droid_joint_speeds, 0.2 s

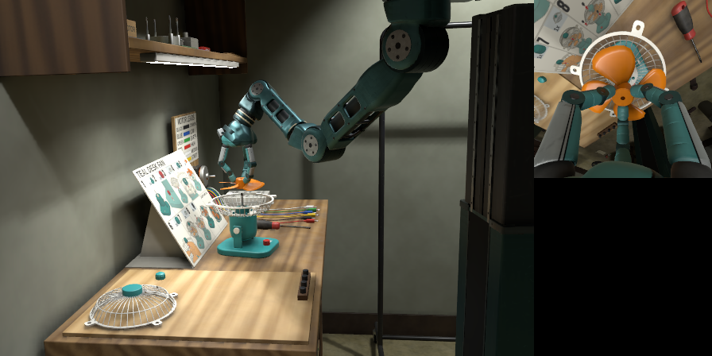R joints 51 44 80 34 -100 133, 465 -377 216, 0 -1 -100, -99 -16 0, 27, tips 0 -22 152, 19 11 152, -20 11 152. Torso joints 772. Base. Camera 383 1102 495, 1 -98 -19, -100 0 -3

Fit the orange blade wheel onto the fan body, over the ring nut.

[-0.01, -0.09, -0.04, -0.02, 0.11, -0.07, 0.91, 0.000, 0.000, 0.000, 0.000, 0.000, 0.000, 0.000, 0.000, 0.000, 0.000, 0.000, 0.000, 0.00]
